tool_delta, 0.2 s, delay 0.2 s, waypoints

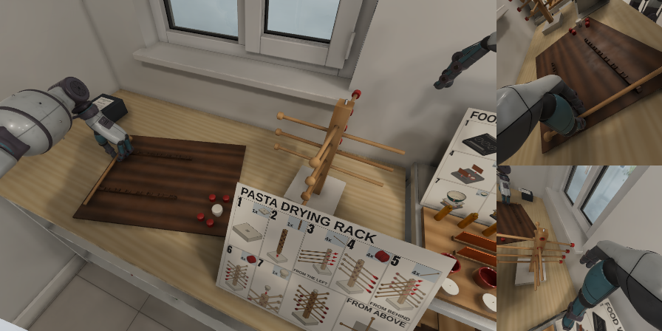R 446 262 414, 0 100 0, -37 0 93, 119, tips 21 -14 152, 30 130 153, 6 130 155. L -496 651 645, -21 98 4, -97 -21 13, 5, tips 22 -46 153, 34 -72 155, 9 -72 154. Base. Head 17 48. Camera 685, 0 74 67, 100 0 0

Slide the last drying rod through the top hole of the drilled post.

R500500500501500501499t500500500i500500500m500500500 L500502484500500500495t501486495i499506498m499507497 B500500500 E499500
